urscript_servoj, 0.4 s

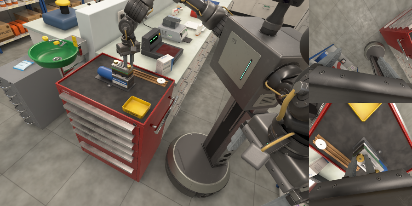R joints 119 20 -128 89 -64 28 -136, 583 -221 1049, 0 0 -100, 93 38 0, 23. L joints -13 141 19 99 -78 48 119, 420 478 1255, 0 0 -100, 0 -100 0, 110. Torso joints 753. Camera 664 564 1576, -22 -66 -72, -97 21 10
servoj([2.0841, 0.3469, -2.2266, 1.5478, -1.1168, 0.4913, -2.3744]) # right
rq_move(201) # right
servoj([-0.2286, 2.4594, 0.3318, 1.7312, -1.3678, 0.8397, 2.0849]) # left
rq_move(0) # left
set_torso([0.753])

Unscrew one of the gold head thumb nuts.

servoj([2.0995, 0.3377, -2.2590, 1.5592, -1.0798, 0.5023, -2.5989]) # right
rq_move(175) # right
servoj([-0.2268, 2.4601, 0.3324, 1.7323, -1.3685, 0.8403, 2.0857]) # left
